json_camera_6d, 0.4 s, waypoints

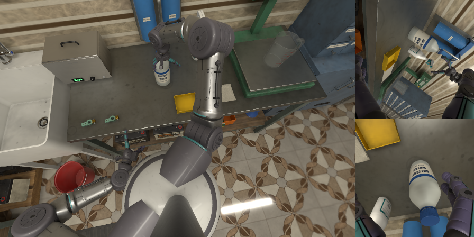R -62 -223 688, -3 31 95, -100 2 -3, 83, tips 0 -70 82, 8 37 97, -8 37 97. L -178 85 660, 13 -75 64, -38 -64 -67, 83, tips 0 62 89, 8 -61 89, -8 -61 89. Camera 789, 0 -36 -93
{"right": {"position": [-0.062, -0.223, 0.688], "rotation": [0.028, 0.952, -0.306, -0.999, 0.019, -0.032], "gripper": 0.083, "thumb": [0.000, -0.070, 0.082], "index": [0.008, 0.037, 0.097], "middle": [-0.008, 0.037, 0.097]}, "left": {"position": [-0.178, 0.085, 0.660], "rotation": [-0.917, 0.154, 0.368, -0.377, -0.639, -0.671], "gripper": 0.083, "thumb": [0.000, 0.062, 0.089], "index": [0.008, -0.061, 0.089], "middle": [-0.008, -0.061, 0.089]}}

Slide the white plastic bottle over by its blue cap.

{"right": {"position": [-0.077, -0.293, 0.679], "rotation": [-0.301, 0.913, -0.275, -0.953, -0.298, 0.055], "gripper": 0.083, "thumb": [0.000, -0.061, 0.089], "index": [0.008, 0.037, 0.097], "middle": [-0.008, 0.037, 0.097]}, "left": {"position": [-0.151, 0.031, 0.676], "rotation": [-0.445, 0.585, 0.678, -0.887, -0.389, -0.247], "gripper": 0.083, "thumb": [0.000, 0.063, 0.087], "index": [0.008, -0.062, 0.089], "middle": [-0.008, -0.062, 0.089]}}
